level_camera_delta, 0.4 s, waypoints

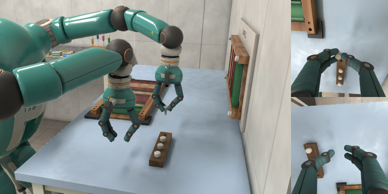R -69 378 693, -1 100 0, -97 -1 24, 24, tips 0 -21 146, 12 20 147, -12 20 147. L 76 364 874, -3 100 1, 97 3 -24, 5, tips 0 12 144, 12 -10 146, -12 -11 146. Base. Camera 458, 0 35 94, 100 -1 0

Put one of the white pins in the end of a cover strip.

R531498506500500500499t500500500i500500501m500500500 L507500648500501501495t500475485i500520490m500521490 B500500500
